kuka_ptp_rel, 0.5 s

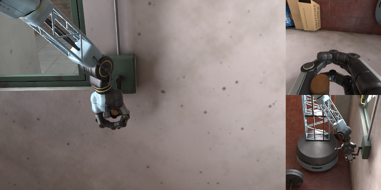R joints 2 71 35 83 -47 27 -132, 800 330 957, 12 26 -96, -99 -1 -13, 0, tips 0 -12 173, 30 -26 134, 0 6 168, -30 -26 136. Torso joints 774. Camera 956 -735 1582, -4 90 -43, 100 3 -3

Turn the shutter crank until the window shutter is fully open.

PTP_REL {A1 6.74, A2 -10.69, A3 9.66, A4 10.37, A5 -3.87, A6 6.12, A7 6.36}
SET_thumb({thumb_x 0.0, thumb_y -0.7, thumb_z -0.3})
SET_ring({ring_x 0.0, ring_y -1.4, ring_z -2.0})
SET_torso({t1 2.1})
